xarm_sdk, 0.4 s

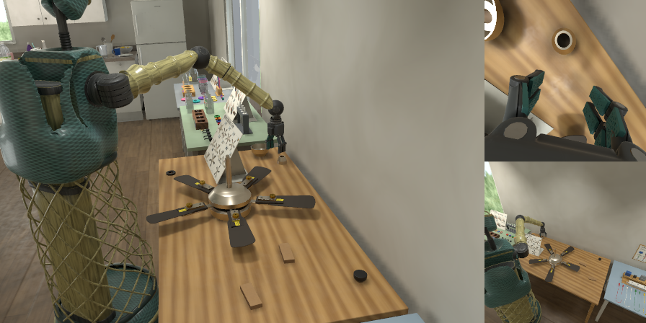R 776 -650 881, -1 1 -100, -35 -94 0, 78. Base. Camera -1208 -1509 1708, 81 44 -39, 46 -89 -4
arm.set_servo_cartesian([776.2, -649.8, 880.7, -179.9, 0.7, -20.6])
arm.set_gripper_position(589)
base.move(0.0, 0.0, 0.0)

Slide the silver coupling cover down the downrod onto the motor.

arm.set_servo_cartesian([850.2, -649.8, 849.2, -179.8, -0.2, -9.0])
